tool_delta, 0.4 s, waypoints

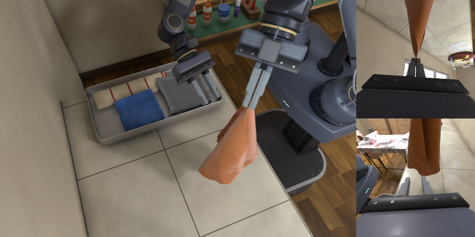R 82 643 470, 49 46 -74, -83 -1 -55, 30. L 130 433 306, -30 71 -63, 91 0 -43, 2. Base. Camera 874, -1 85 53, 100 1 0

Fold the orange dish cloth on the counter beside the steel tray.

R498506501520497490500 L510496493509503510498
